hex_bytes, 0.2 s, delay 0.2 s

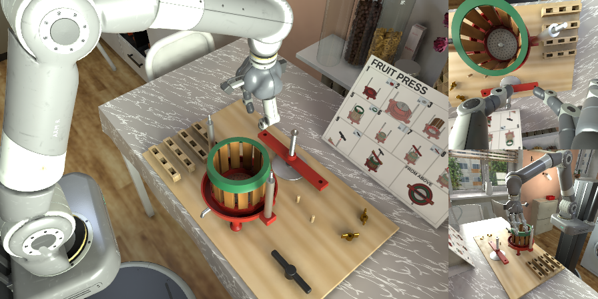R 53 648 668, -5 100 7, -46 -8 88, 39, tips 0 -32 176, 30 123 158, 0 30 178, -30 120 162. Camera 899, -4 76 65, 100 5 0

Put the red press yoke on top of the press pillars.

64B71D8C0817812736BE3800800800800800800800800800800800800
